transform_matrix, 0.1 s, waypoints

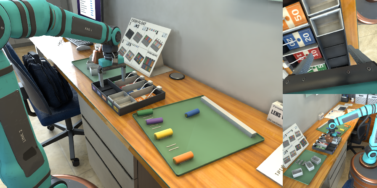R 437 345 86, 0 0 -100, -99 -16 0, 104. Camera 198 -577 561, 34 80 -50, 92 -39 0
matrix: 0.159 -0.987 0.000 0.437 -0.987 -0.159 -0.002 0.345 0.002 0.000 -1.000 0.086; gripper: 0.104

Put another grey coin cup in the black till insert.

matrix: 0.102 -0.995 0.001 0.433 -0.995 -0.102 0.001 0.428 -0.001 -0.001 -1.000 0.085
